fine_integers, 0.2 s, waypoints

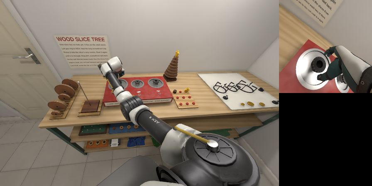R 714 -297 125, 0 0 -100, 85 -52 0, 80, tips 15 -1 125, 24 94 125, 7 94 126, -10 40 64, -21 39 59. Base. Head -36 41. Camera 93 -52 611, 57 -43 -70, -58 -81 4
71433,-29687,12542,-27371,-15383,18,7980,1517,-76,12466,2401,9368,12550,672,9439,12576,-962,4035,6366,-2102,3865,5892,0,0,0,-6199,7226

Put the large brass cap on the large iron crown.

69529,-33127,14347,-28005,-14168,23,8013,1524,-93,12458,2398,9444,12520,670,9433,12581,-964,4033,6512,-2064,3872,5911,2,4,1,-6195,7226
